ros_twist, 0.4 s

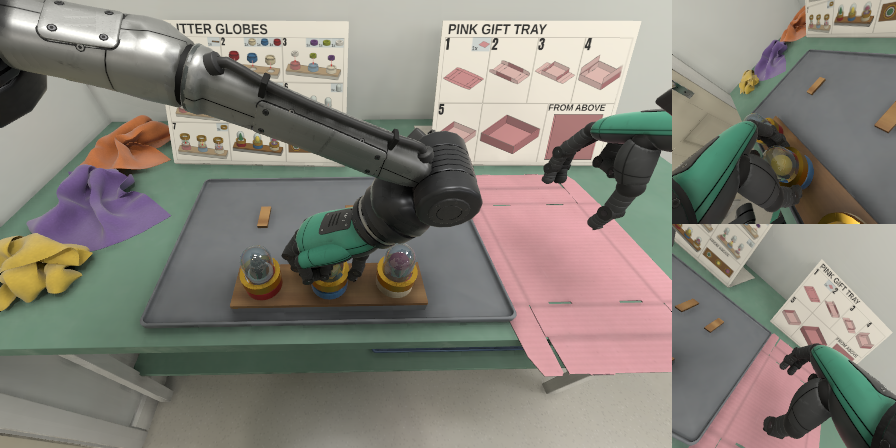R 453 -311 172, 0 0 -100, 100 5 0, 69, tips 15 5 124, 24 89 125, 6 89 126, -10 40 66, -22 40 59. L 407 8 71, 0 0 -100, -24 -97 0, 51, tips 15 -14 124, 24 -80 126, 6 -80 125, -10 -41 65, -21 -40 58. Base. Head 0 35. Camera 181 0 415, 68 0 -74, 0 -100 0

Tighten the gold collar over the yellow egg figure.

right_twist: {linear: {x: 0.000, y: 0.000, z: 0.000}, angular: {x: 0.00, y: 0.00, z: 0.00}}
right_gripper: {position: 0.069}
right_thumb: {thumb_x: 0.000, thumb_y: 0.000, thumb_z: 0.000}
right_index: {index_x: 0.000, index_y: 0.000, index_z: 0.000}
right_middle: {middle_x: 0.000, middle_y: 0.000, middle_z: 0.000}
right_ring: {ring_x: 0.000, ring_y: 0.000, ring_z: 0.000}
right_little: {little_x: 0.000, little_y: 0.000, little_z: 0.000}
left_twist: {linear: {x: 0.002, y: -0.001, z: -0.001}, angular: {x: 0.00, y: 0.00, z: -0.91}}
left_gripper: {position: 0.035}
left_thumb: {thumb_x: -0.002, thumb_y: -0.010, thumb_z: -0.003}
left_index: {index_x: -0.001, index_y: 0.012, index_z: 0.000}
left_middle: {middle_x: 0.000, middle_y: 0.010, middle_z: -0.001}
left_ring: {ring_x: 0.000, ring_y: 0.000, ring_z: -0.006}
left_little: {little_x: -0.001, little_y: 0.000, little_z: -0.003}
cmd_vel: {linear: {x: 0.000, y: 0.000}, angular: {z: 0.000}}
head: {pan: 0.00, tilt: 0.00}
